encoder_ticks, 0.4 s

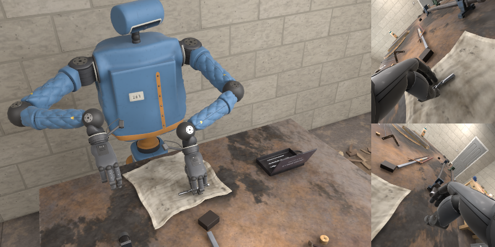R joints 82 55 -78 113 46 -71 62, 567 -250 152, 10 0 -99, 99 0 10, 36, tips 17 21 124, 26 73 124, 6 73 125, -13 40 67. L joints 77 17 -92 87 36 -72 79, 582 30 19, 0 0 -100, -100 1 0, 17, tips 17 -30 124, 25 -64 125, 6 -64 125, -13 -41 67. Torso joints 376. Camera 1427 -300 873, -80 29 -53, 37 93 -5
2977,2677,1156,3338,2576,1238,2755,36,17,21,124,26,73,124,6,73,125,-13,40,67,2920,2243,1006,3035,2462,1229,2945,17,17,-30,124,25,-64,125,6,-64,125,-13,-41,67,376

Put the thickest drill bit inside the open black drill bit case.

2977,2677,1156,3338,2576,1238,2755,35,17,21,124,26,73,124,6,73,125,-13,40,66,2919,2243,1005,3034,2462,1230,2945,4,17,-36,124,24,-54,125,6,-57,125,-13,-41,67,376
